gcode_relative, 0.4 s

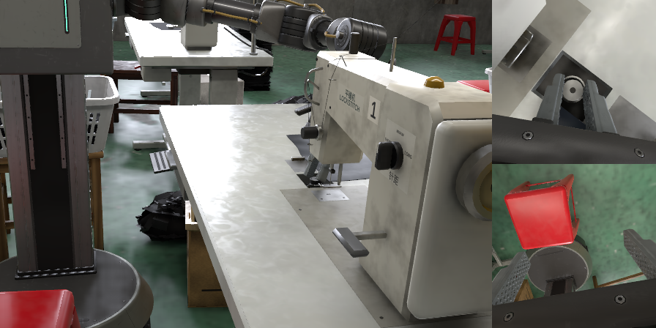R 554 -260 189, 0 0 -100, 0 -100 0, 110. L 506 559 14, 27 -41 -87, -90 -43 -8, 24. Camera 1556 140 446, -91 24 -35, 23 97 5

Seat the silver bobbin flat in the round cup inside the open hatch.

T2 G91 G1 X0.5 Y-0.1 Z-10.8 A0.0 B0.1 C0.5 S19.9
